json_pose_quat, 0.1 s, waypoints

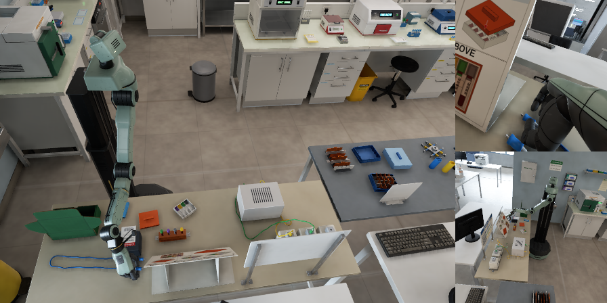R 150 -718 13, 34 5 -94, 14 -99 0, 9, tips 22 36 129, 24 77 130, 8 52 89, -13 48 80. Base. Camera 484 -1272 1571, 9 65 -75, 100 -7 6
{"arm": {"position": [0.150, -0.718, 0.013], "rotation": [0.014, -0.982, -0.069, -0.176], "gripper": 0.009, "thumb": [0.022, 0.036, 0.129], "index": [0.024, 0.077, 0.130], "middle": [0.008, 0.052, 0.089], "ring": [-0.013, 0.048, 0.080]}, "base": [0.000, 0.000, 0.000]}

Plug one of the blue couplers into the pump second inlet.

{"arm": {"position": [0.150, -0.718, -0.005], "rotation": [0.014, -0.982, -0.066, -0.176], "gripper": 0.001, "thumb": [0.022, 0.042, 0.128], "index": [0.025, 0.072, 0.130], "middle": [0.007, 0.052, 0.089]}}
